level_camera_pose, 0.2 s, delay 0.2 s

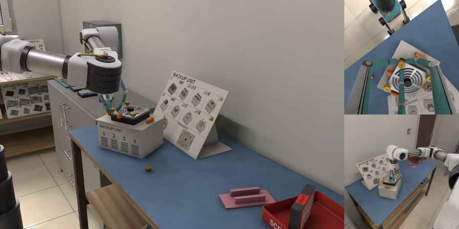R -245 464 1328, 0 100 0, 52 0 86, 28, tips 0 -21 199, 18 10 199, -18 10 200. Base. Camera 1463, 0 35 94, 100 -1 0
R439616582500600500552500586028t500500500i500500500m500500500 B500500500

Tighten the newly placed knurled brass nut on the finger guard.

R439616582500600500443500582029m501499499
